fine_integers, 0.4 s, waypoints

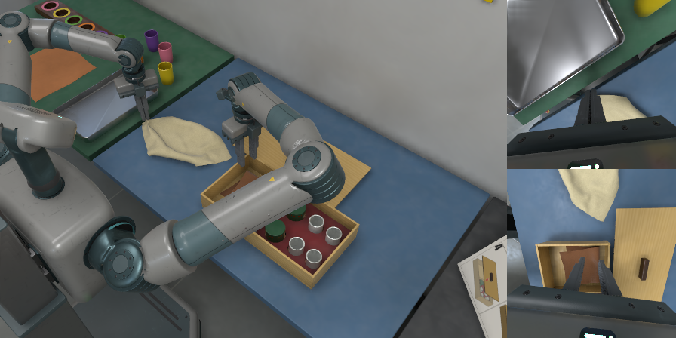R 537 -146 118, 0 0 -100, 99 -17 0, 33. L 514 297 26, 0 0 -100, 91 -42 0, 2. Base. Camera -131 -754 1153, 48 42 -77, 65 -76 -1
53710,-14600,11775,23994,20247,1,3272,51383,29729,2625,-26446,-16920,45,187,0,0,0

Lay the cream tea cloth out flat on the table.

52661,-3226,11341,27423,15349,42,3572,51382,29768,2597,-26443,-16930,54,29,-3,-7,4
